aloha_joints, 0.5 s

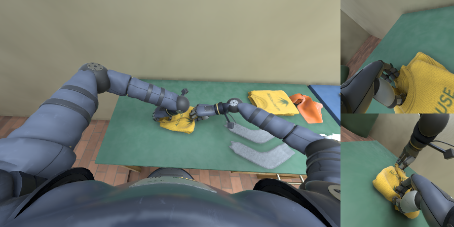R joints 41 52 -67 96 116 -46 -76, 447 -121 827, 2 34 -94, 4 94 34, 0, tips 17 44 122, 21 60 126, 5 56 124, -13 53 122, -28 55 109. L joints 82 9 -114 98 67 -99 162, 449 55 836, -2 -5 -100, -37 -93 6, 48, tips 15 -16 124, 21 -79 125, 4 -79 125, -13 -73 121, -28 -75 109. Torso joints 717. Base. Head 3 58. Camera 119 3 1414, 53 3 -85, 5 -100 0
[1.429, 0.155, -1.985, 1.704, 1.172, -1.725, 2.834, 0.49, 0.015, -0.016, 0.124, 0.021, -0.079, 0.125, 0.004, -0.079, 0.125, -0.013, -0.073, 0.121, -0.028, -0.075, 0.109, 0.715, 0.901, -1.164, 1.674, 2.029, -0.799, -1.332, 0.00, 0.017, 0.044, 0.122, 0.021, 0.060, 0.126, 0.005, 0.056, 0.124, -0.013, 0.053, 0.122, -0.028, 0.055, 0.109, 0.717, 0.000, 0.000, 0.000, 0.052, 1.014]

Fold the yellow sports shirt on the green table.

[1.499, 0.219, -1.951, 1.814, 1.187, -1.758, 2.786, 0.42, 0.015, -0.019, 0.124, 0.021, -0.074, 0.125, 0.004, -0.075, 0.125, -0.013, -0.075, 0.121, -0.028, -0.077, 0.109, 0.715, 0.901, -1.164, 1.674, 2.028, -0.799, -1.331, 0.00, 0.017, 0.057, 0.116, 0.020, 0.047, 0.121, 0.005, 0.053, 0.123, -0.013, 0.053, 0.122, -0.028, 0.055, 0.109, 0.717, 0.000, 0.000, 0.000, 0.049, 1.014]
